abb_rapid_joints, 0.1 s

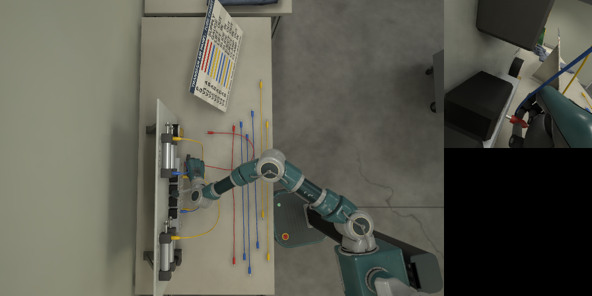R joints 93 49 -122 73 -130 82 -36, 622 -486 74, 29 -26 -92, -20 -96 21, 0, tips 18 35 106, 19 56 108, 7 45 63, -10 43 56, -21 38 54. Torso joints 723. Camera 467 -436 1320, -1 -7 -100, -98 18 0
MoveAbsJ [92.9,49.1,-121.9,72.9,-130.0,82.4,-36.4], vmax, fine, tool0;
g_MoveTo 0.2;
Set_thumb [17.6,35.3,105.7];
Set_index [18.8,56.0,107.8];
Set_middle [6.7,44.8,62.8];
Set_ring [-10.2,43.1,56.1];
Set_little [-20.6,38.4,53.9];
Set_torso [722.7];

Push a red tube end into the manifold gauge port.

MoveAbsJ [92.8,48.5,-121.7,71.9,-129.8,82.1,-36.8], vmax, fine, tool0;
g_MoveTo 0.0;
Set_thumb [20.4,55.7,92.7];
Set_index [23.0,36.2,93.4];
Set_middle [6.7,44.9,62.7];
Set_ring [-10.7,42.6,55.9];
Set_little [-19.8,38.4,54.3];
